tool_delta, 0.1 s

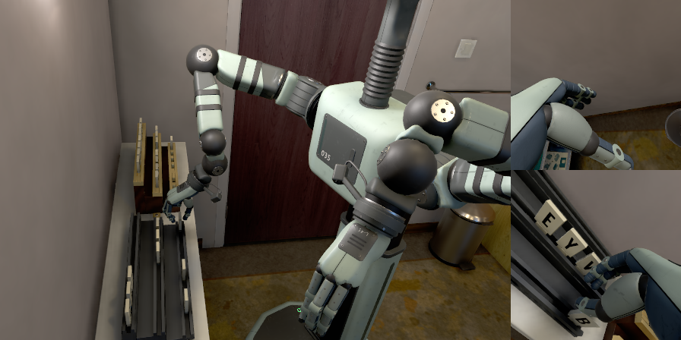R -145 764 879, 0 100 1, -98 0 -19, 20, tips 13 23 104, 20 55 106, 6 56 105, -8 34 55. L 141 429 356, 0 100 0, 67 0 74, 81, tips 13 10 103, 18 -89 104, 3 -89 105, -11 -90 102. Base. Camera 862, 5 55 83, 100 -10 0

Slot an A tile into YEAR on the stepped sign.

R557497500500500500499t500500500i500499499m500500500r500500499 L500501500500500500500 B500500500
